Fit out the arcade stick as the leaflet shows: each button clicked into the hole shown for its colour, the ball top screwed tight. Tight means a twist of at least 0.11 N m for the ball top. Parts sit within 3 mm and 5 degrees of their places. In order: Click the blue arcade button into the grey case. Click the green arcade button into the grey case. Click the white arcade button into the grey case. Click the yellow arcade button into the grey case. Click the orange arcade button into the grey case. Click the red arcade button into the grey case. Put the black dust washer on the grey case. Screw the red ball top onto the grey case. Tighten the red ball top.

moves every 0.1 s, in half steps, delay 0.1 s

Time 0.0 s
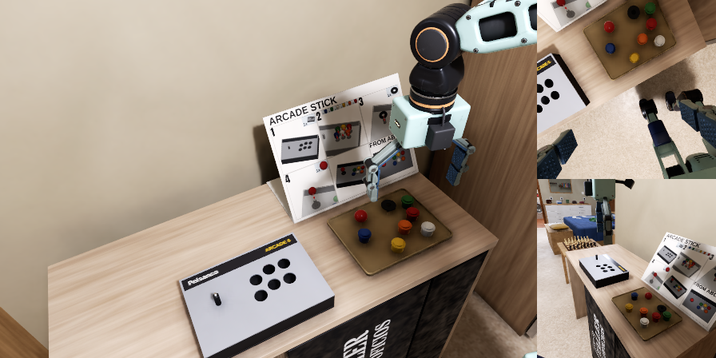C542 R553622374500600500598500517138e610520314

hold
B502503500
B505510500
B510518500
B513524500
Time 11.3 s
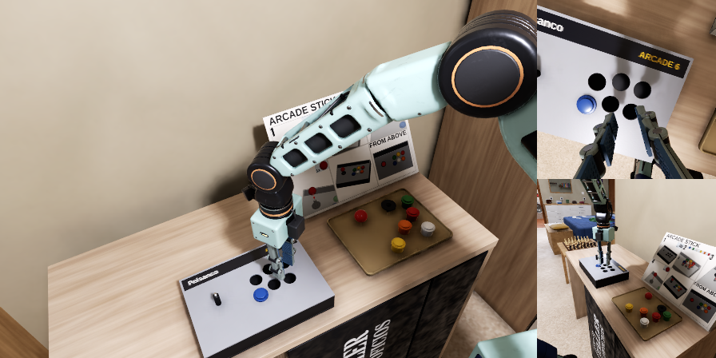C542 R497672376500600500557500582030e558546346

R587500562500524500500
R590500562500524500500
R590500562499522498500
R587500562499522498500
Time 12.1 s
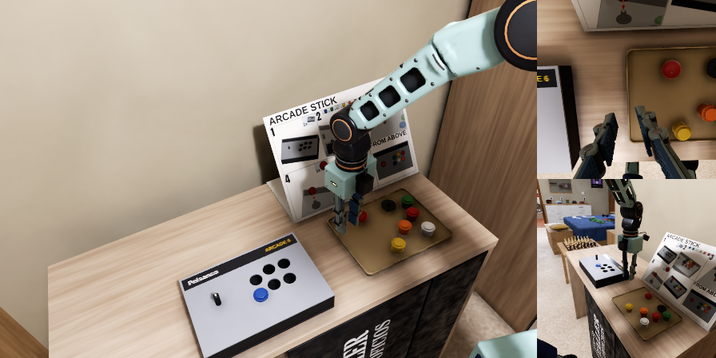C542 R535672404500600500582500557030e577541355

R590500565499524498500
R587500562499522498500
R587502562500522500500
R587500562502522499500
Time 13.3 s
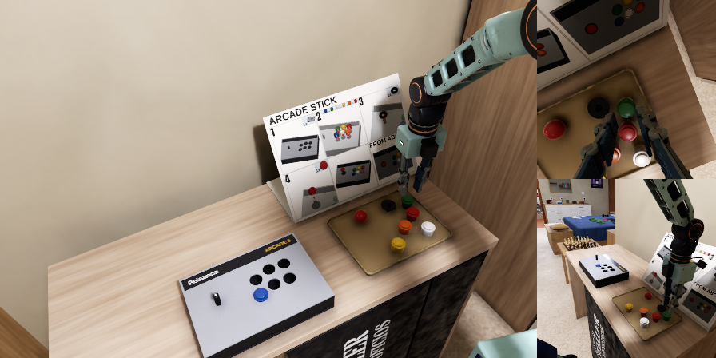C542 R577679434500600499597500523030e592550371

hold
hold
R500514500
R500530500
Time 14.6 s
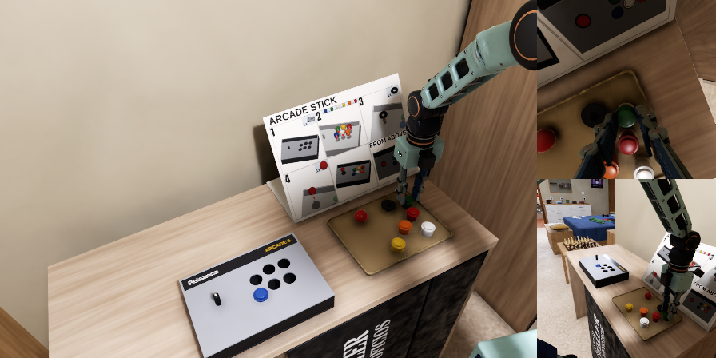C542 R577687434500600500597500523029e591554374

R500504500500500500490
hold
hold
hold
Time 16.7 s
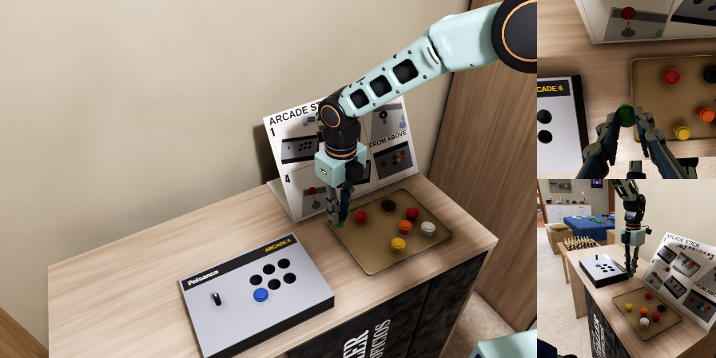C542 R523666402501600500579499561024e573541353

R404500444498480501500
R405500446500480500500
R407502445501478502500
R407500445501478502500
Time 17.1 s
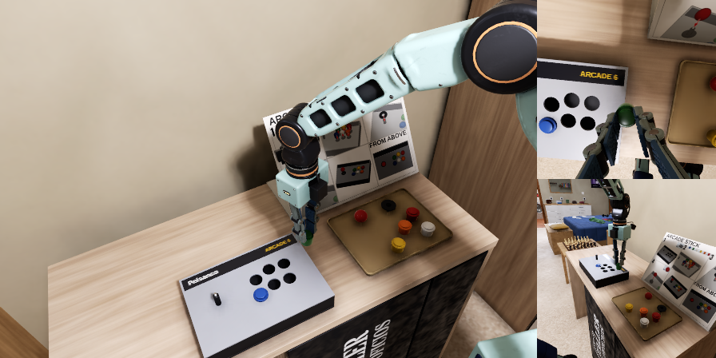C542 R500666388500600500567500574024e561546349

R406500447500478500500
R406500447498480501500
R418504454499482503500
R435510462501484502500
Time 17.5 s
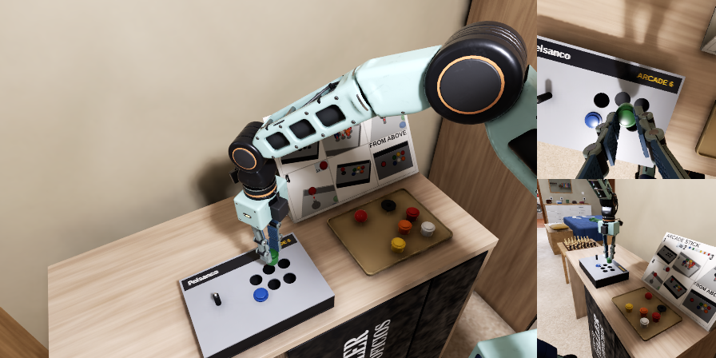C542 R481666377500600500555500584024e551553346

R459522475501490502500
R477530487
R492520498
hold
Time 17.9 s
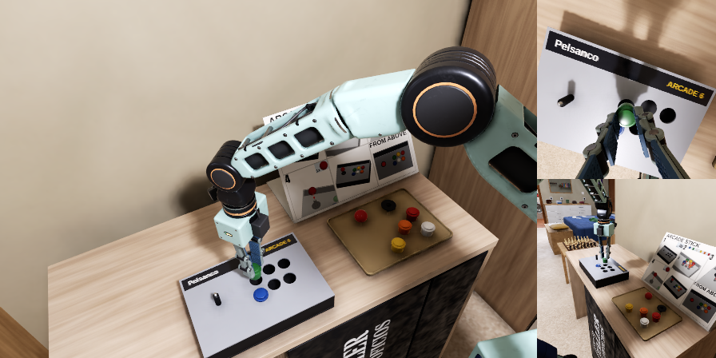C542 R475671373500600500551500586024e546557345

hold
hold
R501512497
R501522497
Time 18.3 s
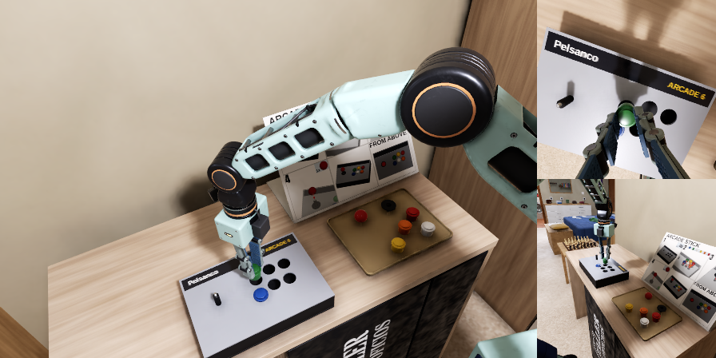C542 R475671373499600500551500586024e546557345

R502528499
R501526502
R500526500
R500524500
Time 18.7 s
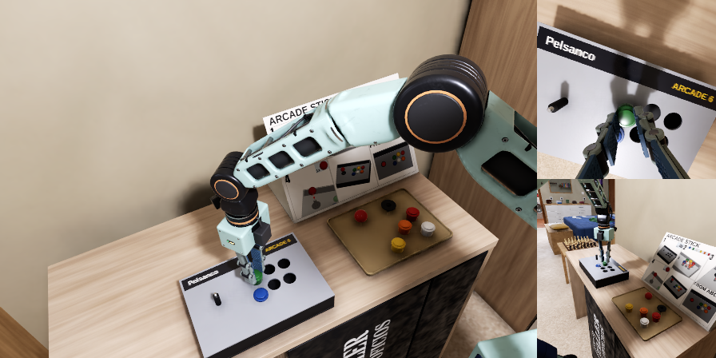C542 R475678373500600500551500586024e544560346

R500520500
R500516500
R500516500
R500520500
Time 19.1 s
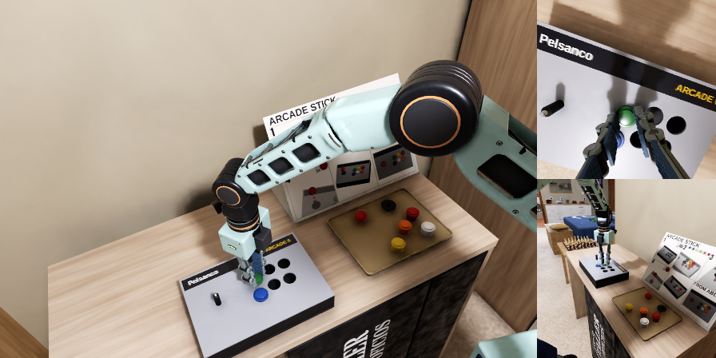C542 R475680373499600500551500586024e544561346

hold
hold
R500506500
R500498500
R502494499
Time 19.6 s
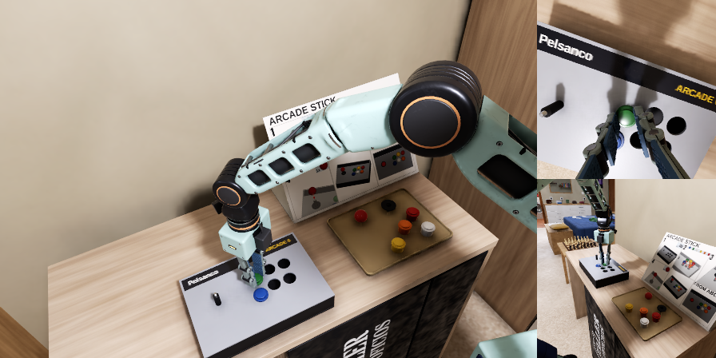C542 R475680373499600500551500586024e544561346

hold
hold
R500494500499498498510
R500494500499498498506
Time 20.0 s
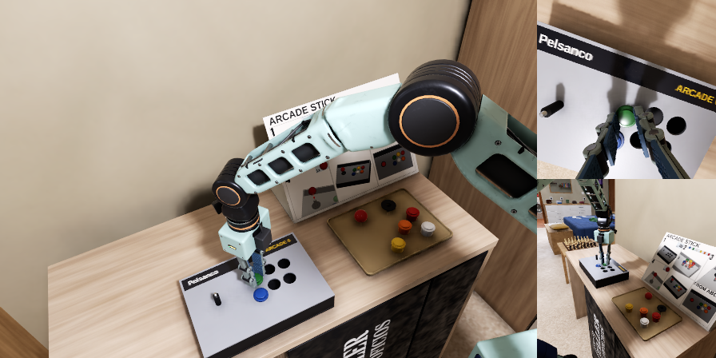C542 R475680373499600500551500586024e544561346

R500496500500500500500
hold
R503490501
R506468501
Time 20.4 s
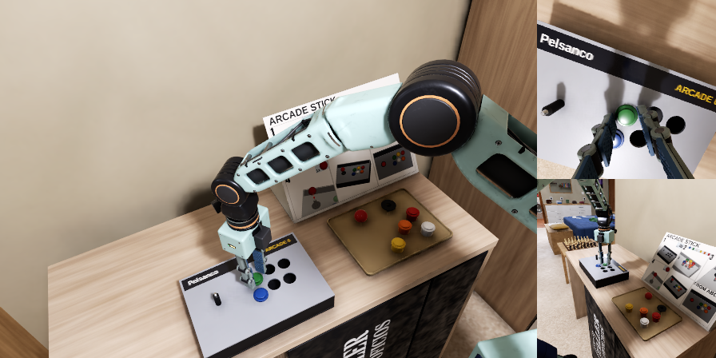C542 R475678373500600500551500586034e544561346

R521460505500504500500
R542468512500510500500
R568484522500516500500
R592494529499520498500
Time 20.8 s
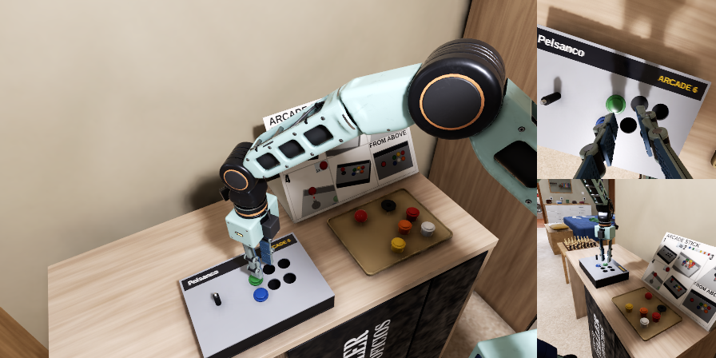C542 R484672376499600500557500582030e551553346

R604498533499522498500
R606500535500522500500
R604500533500522500500
R607500534499522498500
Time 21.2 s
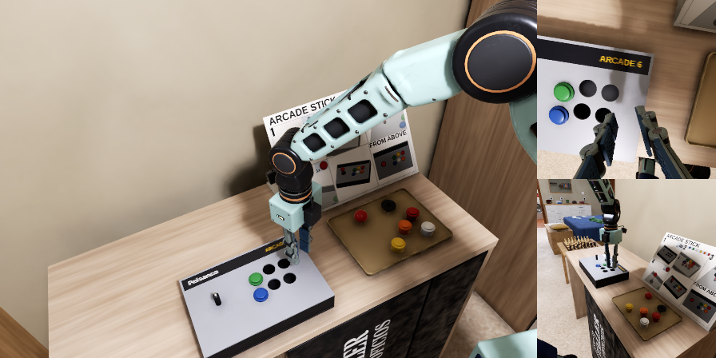C542 R507672383499600500570500572030e563543347

R604498533499522498500
R606500535499524498500
R604500533499522498500
R604500533499522498500
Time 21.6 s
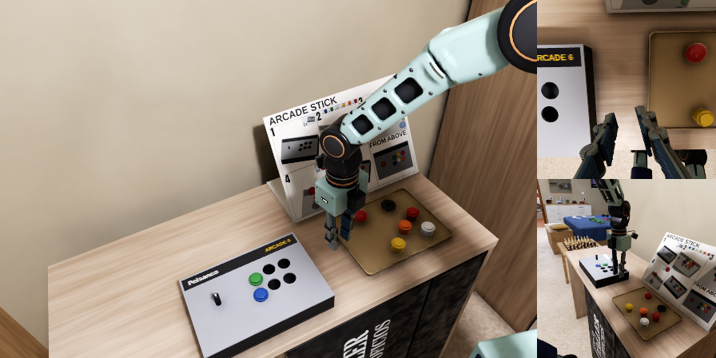C542 R527672390499600500580501560030e571539349

R604500533501522497500
R604500533501522497500
R604500533500524500500
R604500533500522500500
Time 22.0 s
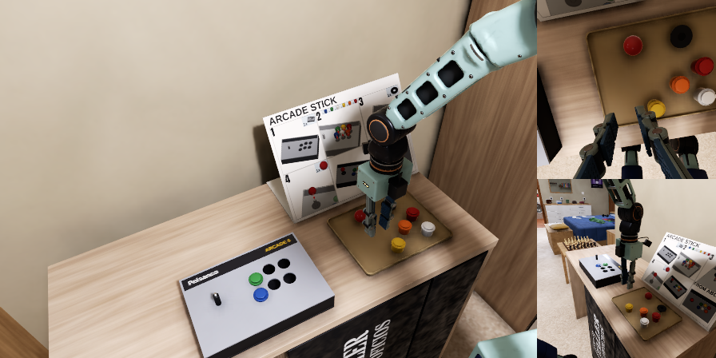C542 R553672399499600500590501544030e584535350

R606500535499522498500
R606500535499522498500
R595506530500522500500
R579518524502518499500
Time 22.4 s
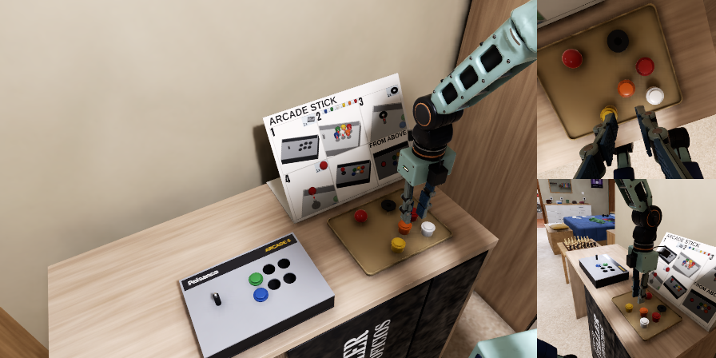C542 R575672406499600500596501529030e593534353

R557530517501512497500
R530538509
R509532503500502500500
R503516501
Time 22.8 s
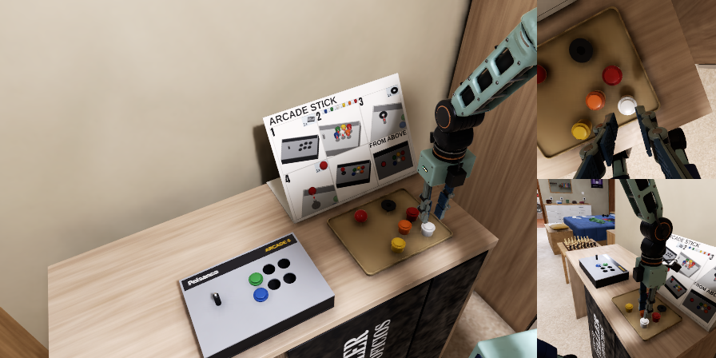C542 R583679408500600500597500523030e595538359

hold
hold
hold
R500516500
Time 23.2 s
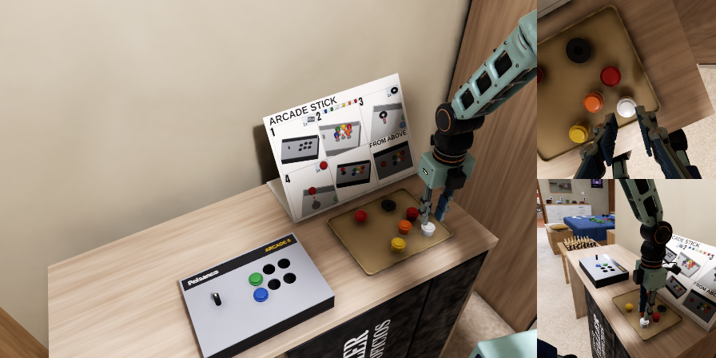C542 R583679408500600500597500523030e595538359

R501532502
R501538502
R501532502
R500518500
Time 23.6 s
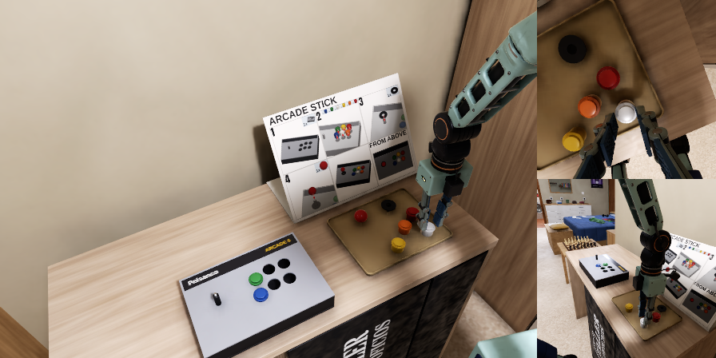C542 R584686409500600500597500523030e594542364

R500506500
hold
R500504500500500500490
R500504500500500500490
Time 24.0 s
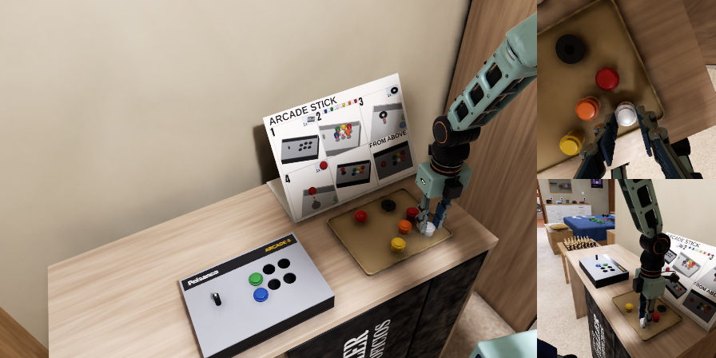C542 R584687409500600500597500523030e594542364

R500504500500500500490
R500504500500500500490
hold
hold
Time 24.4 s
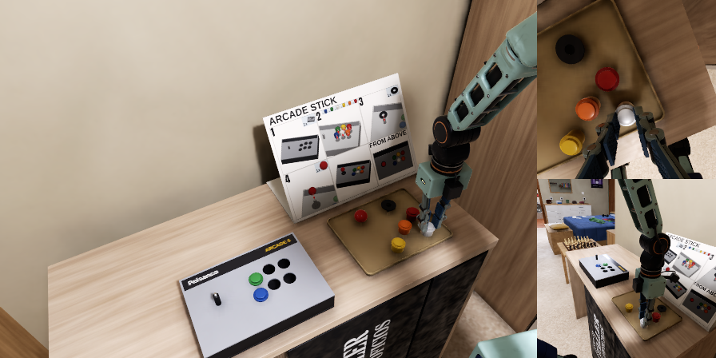C542 R584687409500600500597500523024e594542364

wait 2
R499478498
R496452498
R487424495
R473416489499498498500
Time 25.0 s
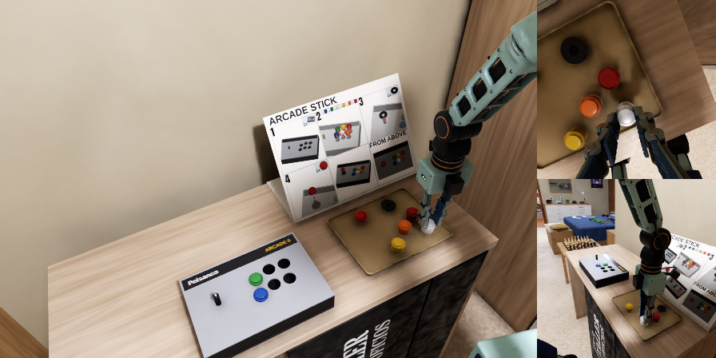C542 R583680408500600500597500523024e595536357

R454432483499486498500
R437454475500472500500
R421476469498464501500
R406490465498462501500
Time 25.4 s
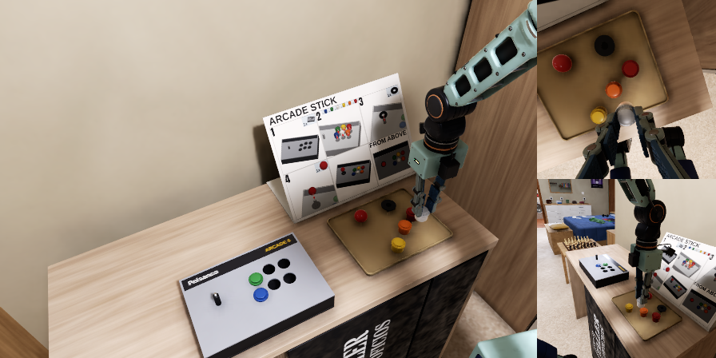C542 R574667405500600501594500533024e594532349

R398498463500460500500
R398500460500462500500
R400500459498462501500
R398500460498462501500
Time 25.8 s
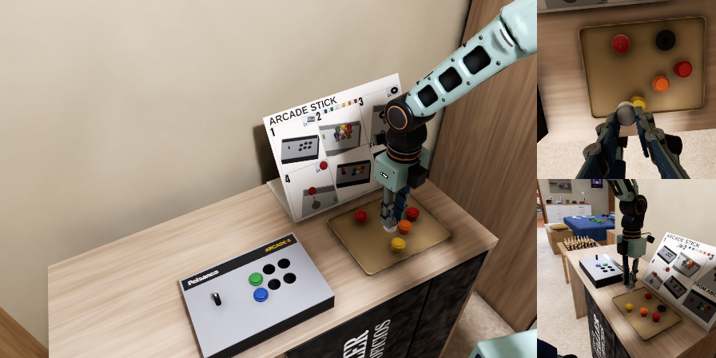C542 R550666395501600500579499562024e585532347

R397500461501462502500
R397500461501462502500
R398500460498462501500
R401502461498462501500
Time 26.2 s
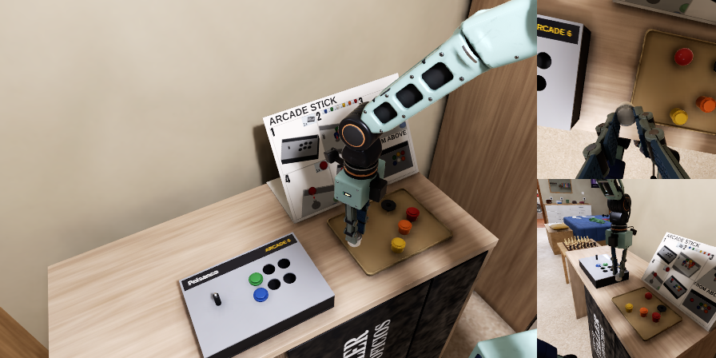C542 R528666386500600500558500582024e575536347

R398502460501462502500
R398500460501464502500
R395500460501462502500
R401500461498464501500
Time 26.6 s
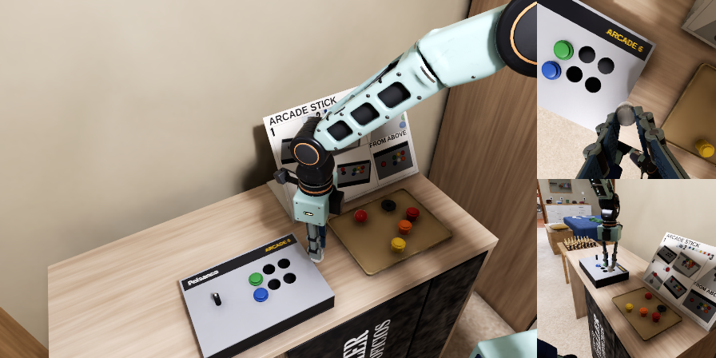C542 R505666378501600500532500595024e565542347

R412504466498466501500
R429510473501472502500
R454520483501482502500
R476528490499492503500
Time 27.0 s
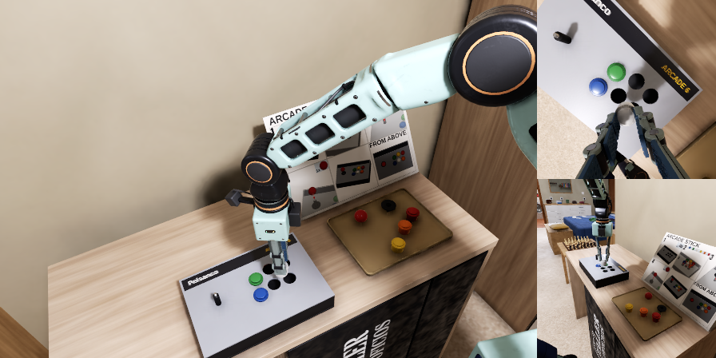C542 R488667370501600500509500600024e555549347

R492522498
hold
hold
R500498500
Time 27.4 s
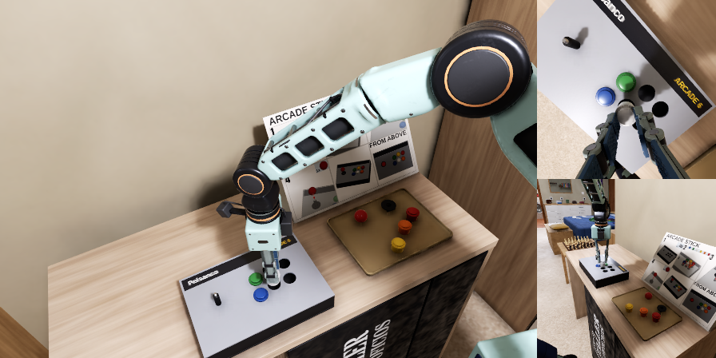C542 R486671370500600500507500600024e554550348

R500502500
R500510500
R501522502
R501526502
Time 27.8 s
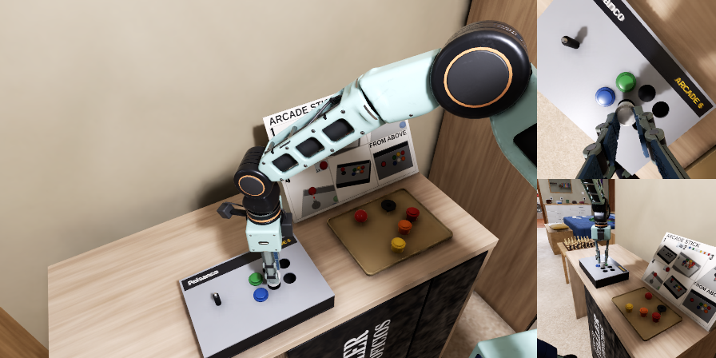C542 R486672370500600500507500600024e554551348

R500526500
R499526498
R500524500
R500520500
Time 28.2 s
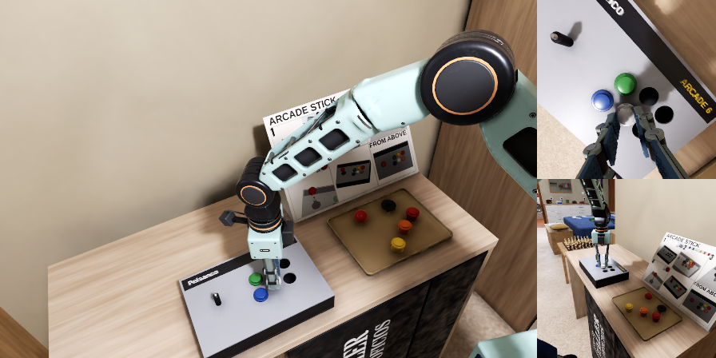C542 R486679370500600500507500600024e552554349

R500516500
R500514500
R501518502
hold
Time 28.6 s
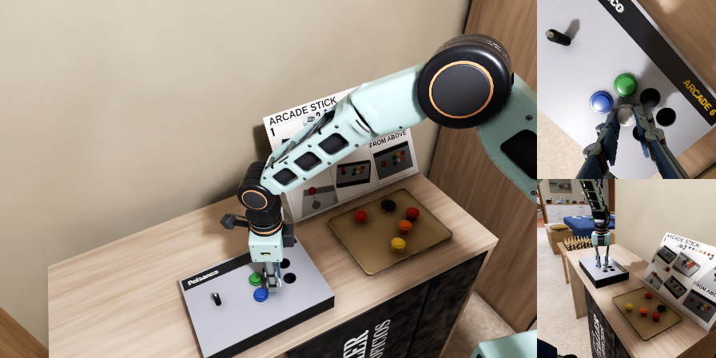C542 R486680370499600500507500600024e551555349

hold
R500506500
R500496500
R500494500
hold
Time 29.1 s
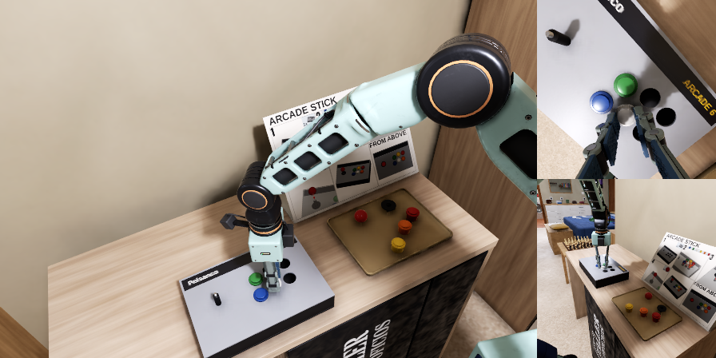C542 R486680370500600500507500600024e552555349

hold
R500494500500500500510
R500494500500500500506
hold
hold
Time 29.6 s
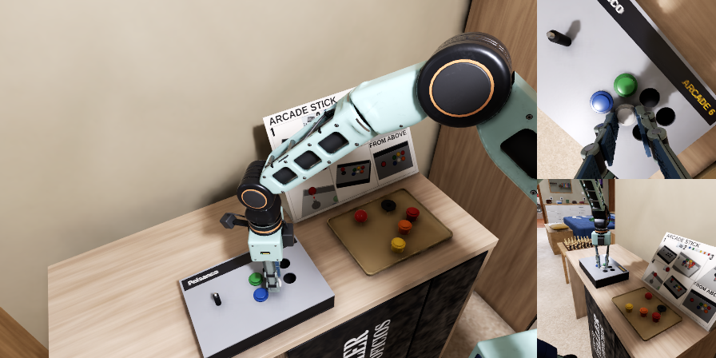C542 R486679370499600500507500600030e552554349

R503490501
R507470503
R519462507500506500500
R539470515500516500500
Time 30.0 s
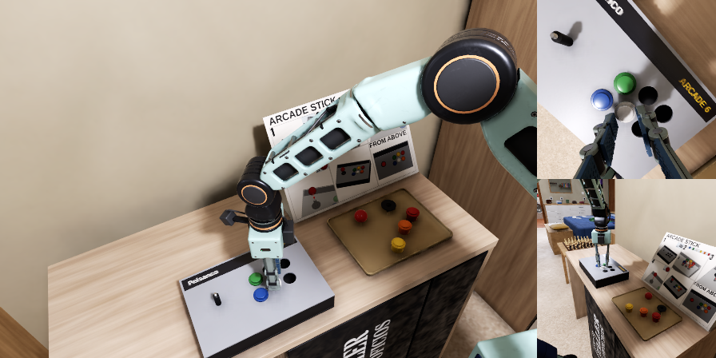C542 R487675370499600500508500600030e554551348

R562482523499526498500
R579494531499532498500
R591500535500536500500
R594500535500538500500
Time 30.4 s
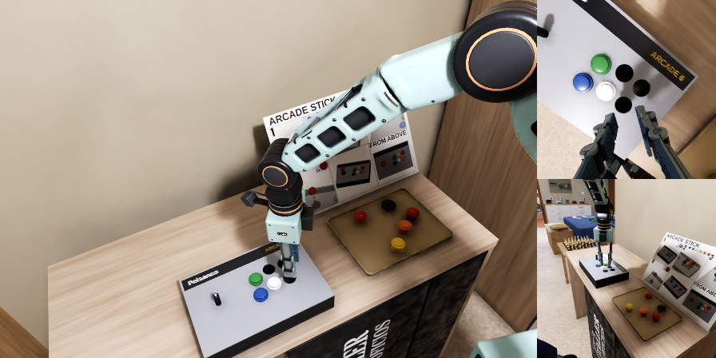C542 R499672375500600500525500597030e561545348

R594498535499538498500
R591500535499536498500
R594500535502536499500
R594500535502538499500
